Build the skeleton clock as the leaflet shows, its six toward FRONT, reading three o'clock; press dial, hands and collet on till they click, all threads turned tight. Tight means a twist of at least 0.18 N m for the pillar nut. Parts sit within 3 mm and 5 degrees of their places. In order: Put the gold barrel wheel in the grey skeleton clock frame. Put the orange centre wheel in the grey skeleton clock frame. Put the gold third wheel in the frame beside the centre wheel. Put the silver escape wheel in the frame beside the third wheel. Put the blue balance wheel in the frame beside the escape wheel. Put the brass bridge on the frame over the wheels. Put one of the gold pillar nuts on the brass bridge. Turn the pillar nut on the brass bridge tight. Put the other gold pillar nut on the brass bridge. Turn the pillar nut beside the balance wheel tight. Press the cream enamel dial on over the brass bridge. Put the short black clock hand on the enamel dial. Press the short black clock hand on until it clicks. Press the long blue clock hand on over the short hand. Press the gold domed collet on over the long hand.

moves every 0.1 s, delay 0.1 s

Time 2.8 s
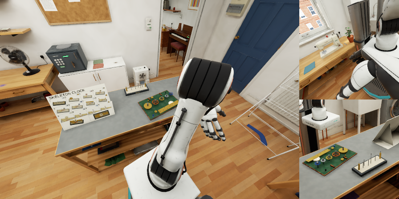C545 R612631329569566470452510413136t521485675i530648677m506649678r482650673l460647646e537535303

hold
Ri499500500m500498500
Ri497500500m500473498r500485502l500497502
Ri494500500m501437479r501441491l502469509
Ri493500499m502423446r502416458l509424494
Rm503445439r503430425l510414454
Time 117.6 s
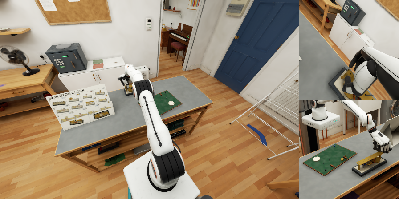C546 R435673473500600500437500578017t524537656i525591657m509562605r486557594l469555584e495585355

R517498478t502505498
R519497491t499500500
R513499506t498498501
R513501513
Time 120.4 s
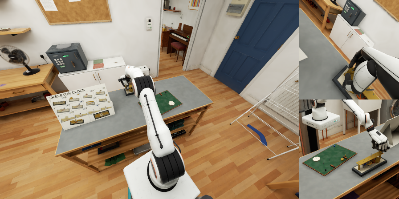C546 R442673470500600500437500577013t525543654i525593657m509562605r486557594l469555584e499579353

R520500508i499497499
R516500508
R501499514i500495498
R487499521
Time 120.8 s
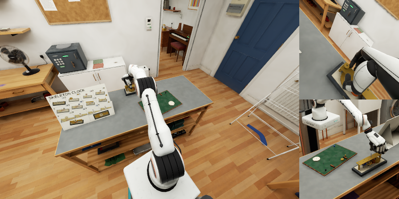C546 R446673475500600500437500578013t525542654i524591656m509562605r486557594l469555584e500584357

R484501511i500499500
R489500495i500501500
R490497486
R486498485
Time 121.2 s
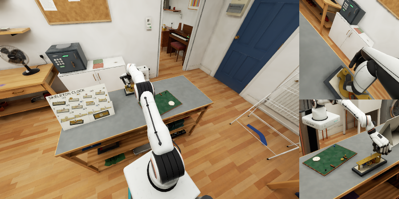C546 R441673476500600500437500578015t521540655i525591656m509562605r486557594l469555584e498588357

R481499487
R479499490t505506499
R492498486t505509498
R512498477t503508498
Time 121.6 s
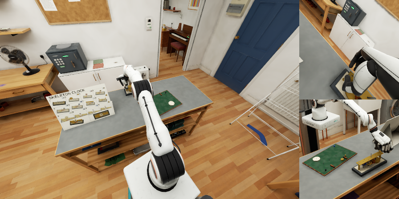C546 R435674471500600500437500578013t525542655i525591656m509562605r486557594l469555584e496583354

R520497483t500502500
R515498500t498499500
R511500511
R515501513t499498500i500499500
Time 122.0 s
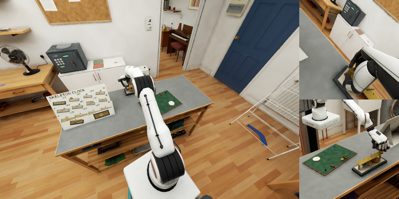C546 R441673469500600500437500577012t525543654i525593656m509562605r486557594l469555584e498578353

R520500511
R520500507i500496499
R508500510i500495499
R492499518i500495499
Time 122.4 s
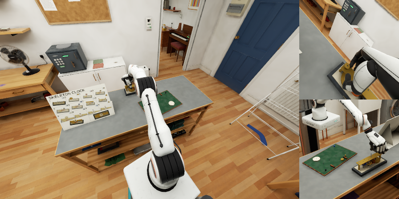C546 R447673474500600500437500578013t525542654i525591656m509562605r486557594l469555584e500582356

R483500518i500499500
R486500503i500501500
R490498490
R488497485
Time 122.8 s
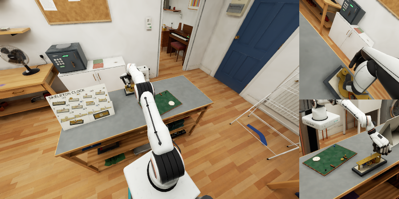C546 R441673477500600499437501578014t522541655i525591656m509562605r486557594l469555584e498589358

R483498486
R480499489t504504500
R484499489t505508499
R502498482t504510498
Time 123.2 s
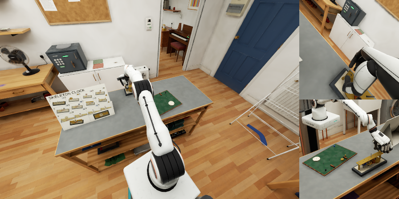C546 R435674472500600500437500578015t525540656i525591656m509562605r486557594l469555584e495585355

R517497478
R518498491t499500500
R513499506t498498500
R513501512t498497500
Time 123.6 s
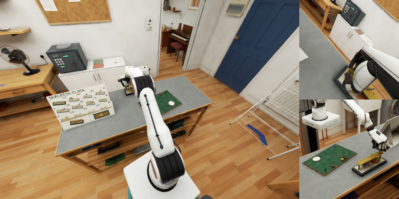C545 R440673468500600500437500578011t525544655i525592656m509562605r486557594l469555584e498578353

R518500512
R521500508i500497499
R516500508i500495499
R500500514i500494498
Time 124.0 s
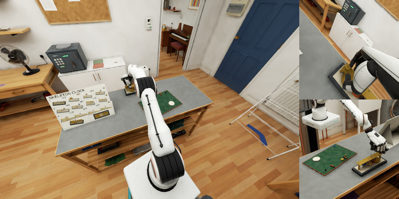C546 R447673473500600500437500578014t524542654i524592657m509562605r486557594l469555584e501581355

R486499521i500498499
R484500511
R488500495i500501500
R489498486
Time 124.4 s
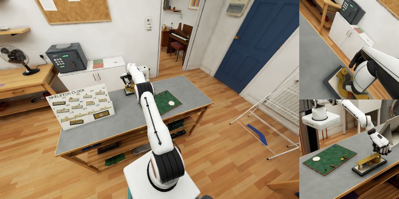C546 R442673477500600499437501578013t522542654i525590656m509562605r486557594l469555584e498590358

R486498485
R482499487t504503500
R480499491t505506499
R485498496t505509498
